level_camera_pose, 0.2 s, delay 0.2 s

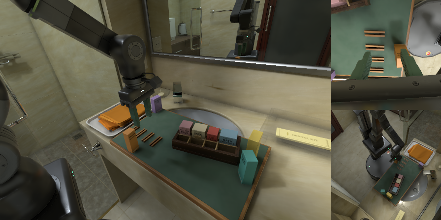R -107 304 462, 1 100 0, -54 1 -84, 52. Camera 463, -5 52 85, 100 10 0
R473576365501600500446501416052

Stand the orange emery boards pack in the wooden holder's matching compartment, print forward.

R459576363500600500442500419052
